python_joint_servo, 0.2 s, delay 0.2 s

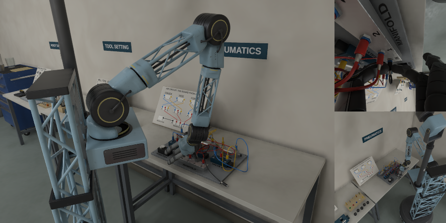R joints -9 58 6 133 -68 -38 -108, 434 278 58, -5 65 -76, -100 -8 0, 5, tips 0 -15 159, 30 94 176, 0 13 161, -30 94 176. Torso joints 661. Camera 58 -880 795, 23 90 -37, 96 -27 -6
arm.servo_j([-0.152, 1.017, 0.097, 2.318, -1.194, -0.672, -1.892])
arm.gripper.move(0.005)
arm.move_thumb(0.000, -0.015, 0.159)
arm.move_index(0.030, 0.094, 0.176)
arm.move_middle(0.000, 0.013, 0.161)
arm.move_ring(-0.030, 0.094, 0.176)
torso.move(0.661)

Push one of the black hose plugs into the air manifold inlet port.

arm.servo_j([-0.155, 1.033, 0.095, 2.308, -1.186, -0.672, -1.899])
arm.gripper.move(0.000)
arm.move_thumb(0.000, 0.002, 0.148)
arm.move_middle(0.000, -0.013, 0.144)
arm.move_ring(-0.030, 0.095, 0.176)
